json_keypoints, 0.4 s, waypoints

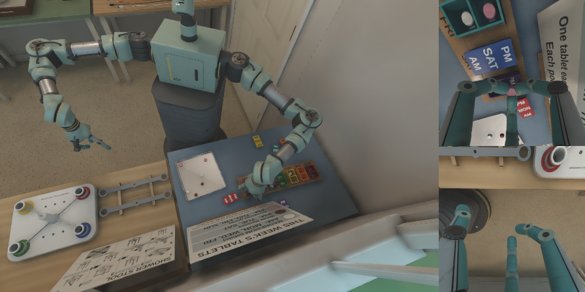R 443 -366 99, 0 0 -100, 1 -100 0, 62, tips 0 -85 146, 13 8 147, -14 8 147. L 462 406 45, 0 0 -100, 74 67 0, 12, tips 0 14 131, 12 -7 131, -12 -7 131. Base. Camera 759 252 959, -47 -4 -88, -22 97 7
{"right": {"points": [443.5, -365.8, 219.3, 442.6, -324.7, 99.3, 443.4, -406.6, 99.2], "thumb": [0.0, -85.3, 146.4], "index": [13.5, 7.9, 146.8], "middle": [-13.7, 8.1, 146.6]}, "left": {"points": [462.1, 406.1, 164.8, 474.0, 417.0, 44.8, 450.1, 395.3, 44.9], "thumb": [0.0, 14.2, 131.3], "index": [12.5, -6.9, 131.4], "middle": [-12.2, -6.8, 131.3]}, "base": [0.0, 0.0, 0.000]}

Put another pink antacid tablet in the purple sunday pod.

{"right": {"points": [443.5, -365.7, 219.3, 442.6, -325.0, 99.4, 443.4, -406.1, 99.2], "thumb": [0.0, -84.6, 146.4], "index": [13.3, 7.7, 146.7], "middle": [-13.7, 8.0, 146.6]}, "left": {"points": [461.7, 406.5, 156.8, 469.1, 413.2, 36.8, 454.3, 399.8, 36.8], "thumb": [0.0, 8.3, 127.7], "index": [2.5, -1.1, 124.6], "middle": [-2.3, -1.8, 124.3]}, "base": [0.1, 0.0, 0.000]}
